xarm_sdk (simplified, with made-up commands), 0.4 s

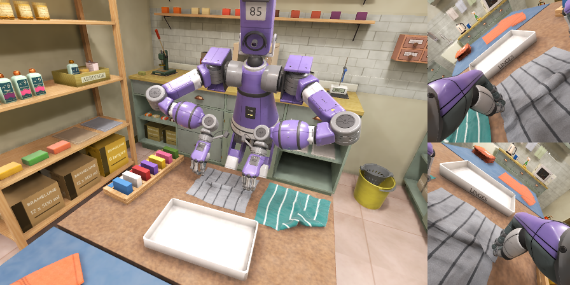R 376 -107 852, 0 0 -100, 100 -3 0, 0, tips 13 40 125, 21 49 125, 4 50 125, -12 50 122. L 382 101 853, 0 0 -100, -100 3 0, 0, tips 15 -43 124, 22 -52 126, 4 -50 125, -13 -51 121. Base. Camera 1142 256 1449, -82 -33 -46, -40 92 4
right.set_servo_cartesian([376.3, -107.4, 852.3, -179.9, 0.0, 88.5])
right.set_gripper_position(0)
right.move_thumb(13.1, 40.2, 124.7)
right.move_index(21.5, 48.8, 125.1)
right.move_middle(3.8, 50.1, 125.1)
right.move_ring(-12.2, 50.4, 121.9)
left.set_servo_cartesian([382.0, 101.0, 852.8, -180.0, -0.1, -91.6])
left.set_gripper_position(0)
left.move_thumb(14.6, -42.6, 124.4)
left.move_index(21.6, -52.0, 125.9)
left.move_middle(4.4, -50.2, 125.5)
left.move_ring(-12.7, -50.7, 121.4)
base.move(0.0, 0.0, 0.0)

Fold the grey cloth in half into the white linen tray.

right.set_gripper_position(352)
right.move_thumb(14.6, 17.1, 124.2)
right.move_index(22.1, 75.8, 125.4)
right.move_middle(3.8, 74.9, 124.9)
right.move_ring(-12.3, 72.0, 121.9)
left.set_gripper_position(343)
left.move_thumb(14.5, -17.4, 123.6)
left.move_index(21.8, -74.7, 125.4)
left.move_middle(3.9, -73.9, 125.3)
left.move_ring(-12.7, -71.4, 122.6)
